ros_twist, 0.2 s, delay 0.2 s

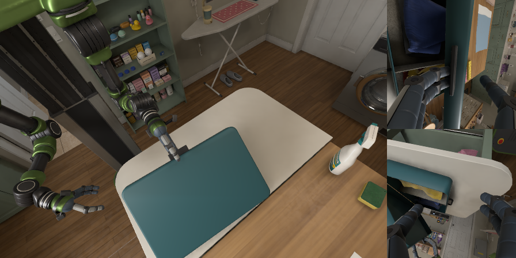R 397 -118 163, 20 69 -70, -94 -6 -32, 100, tips 0 -59 146, 12 57 147, -12 58 147. L 517 233 291, 70 -1 -71, 71 -13 70, 50, tips 0 59 146, 12 -9 147, -12 -7 147. Base. Camera 872 154 895, -53 27 -81, 60 79 -13

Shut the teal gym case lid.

right_twist: {linear: {x: 0.000, y: 0.000, z: 0.000}, angular: {x: 0.00, y: 0.00, z: 0.00}}
right_gripper: {position: 0.100}
right_thumb: {thumb_x: 0.000, thumb_y: 0.000, thumb_z: 0.000}
right_index: {index_x: 0.000, index_y: 0.000, index_z: 0.000}
right_middle: {middle_x: 0.000, middle_y: 0.000, middle_z: 0.000}
left_twist: {linear: {x: -0.023, y: 0.001, z: -0.036}, angular: {x: 0.00, y: 0.00, z: 0.02}}
left_gripper: {position: 0.049}
left_thumb: {thumb_x: 0.000, thumb_y: 0.000, thumb_z: 0.000}
left_index: {index_x: 0.000, index_y: 0.000, index_z: 0.000}
left_middle: {middle_x: 0.000, middle_y: 0.000, middle_z: 0.000}
cmd_vel: {linear: {x: 0.000, y: 0.000}, angular: {z: 0.00}}
